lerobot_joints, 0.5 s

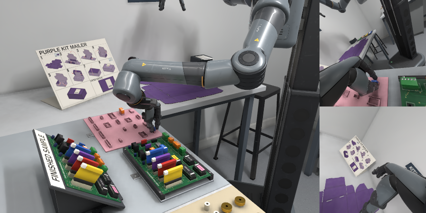R joints 49 74 -17 116 -110 93 -136, 508 -196 1239, 0 0 -100, 100 0 0, 96, tips 17 -13 122, 29 106 123, 6 107 125, -18 107 121. L joints 7 55 -7 86 96 -96 -95, 423 401 879, -7 -6 -100, 18 98 -7, 0, tips 17 -35 124, 24 -58 126, 6 -43 75, -13 -40 67. Torso joints 754. Base. Camera 159 1225 1342, 26 -88 -41, -96 -28 0
{"right_j1.pos": 49.5, "right_j2.pos": 74.0, "right_j3.pos": -17.5, "right_j4.pos": 116.2, "right_j5.pos": -109.6, "right_j6.pos": 93.2, "right_j7.pos": -136.3, "right_grip.pos": 100, "right_thumb_x.pos": 16.8, "right_thumb_y.pos": -12.7, "right_thumb_z.pos": 121.9, "right_index_x.pos": 29.1, "right_index_y.pos": 106.0, "right_index_z.pos": 123.5, "right_middle_x.pos": 5.6, "right_middle_y.pos": 107.0, "right_middle_z.pos": 124.6, "right_ring_x.pos": -18.0, "right_ring_y.pos": 106.8, "right_ring_z.pos": 121.1, "left_j1.pos": 6.9, "left_j2.pos": 54.7, "left_j3.pos": -7.3, "left_j4.pos": 85.6, "left_j5.pos": 95.5, "left_j6.pos": -96.2, "left_j7.pos": -95.1, "left_grip.pos": 0, "left_thumb_x.pos": 16.7, "left_thumb_y.pos": -34.6, "left_thumb_z.pos": 123.6, "left_index_x.pos": 24.4, "left_index_y.pos": -57.9, "left_index_z.pos": 125.6, "left_middle_x.pos": 5.6, "left_middle_y.pos": -43.5, "left_middle_z.pos": 75.2, "left_ring_x.pos": -13.1, "left_ring_y.pos": -40.2, "left_ring_z.pos": 66.9, "t1.pos": 753.8, "forward.pos": 0.0, "left.pos": 0.0, "turn_left.pos": 0.0}

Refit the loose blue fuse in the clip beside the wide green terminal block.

{"right_j1.pos": 49.4, "right_j2.pos": 74.0, "right_j3.pos": -17.4, "right_j4.pos": 116.4, "right_j5.pos": -109.5, "right_j6.pos": 93.2, "right_j7.pos": -136.2, "right_grip.pos": 100, "right_thumb_x.pos": 16.8, "right_thumb_y.pos": -12.7, "right_thumb_z.pos": 121.9, "right_index_x.pos": 29.1, "right_index_y.pos": 105.9, "right_index_z.pos": 123.5, "right_middle_x.pos": 5.6, "right_middle_y.pos": 107.0, "right_middle_z.pos": 124.6, "right_ring_x.pos": -18.0, "right_ring_y.pos": 106.8, "right_ring_z.pos": 121.1, "left_j1.pos": 4.3, "left_j2.pos": 56.2, "left_j3.pos": -3.9, "left_j4.pos": 88.9, "left_j5.pos": 97.2, "left_j6.pos": -95.2, "left_j7.pos": -90.6, "left_grip.pos": 0, "left_thumb_x.pos": 17.5, "left_thumb_y.pos": -41.7, "left_thumb_z.pos": 121.9, "left_index_x.pos": 24.1, "left_index_y.pos": -47.7, "left_index_z.pos": 123.1, "left_middle_x.pos": 5.6, "left_middle_y.pos": -43.5, "left_middle_z.pos": 72.2, "left_ring_x.pos": -13.1, "left_ring_y.pos": -40.2, "left_ring_z.pos": 63.9, "t1.pos": 753.8, "forward.pos": 0.0, "left.pos": 0.0, "turn_left.pos": 0.0}
